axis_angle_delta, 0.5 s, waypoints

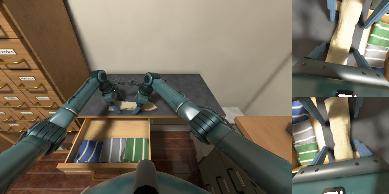R 585 62 884, 4 44 -90, 100 1 4, 86. L 595 151 883, 5 -34 -94, -100 1 -6, 88. Base. Head 0 42. Camera 113 0 1379, 74 0 -67, 0 -100 0

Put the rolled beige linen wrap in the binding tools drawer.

right position: 0.1 0.3 -0.8
left position: 0.0 0.0 -0.3
base: 0.0 0.0 0.0
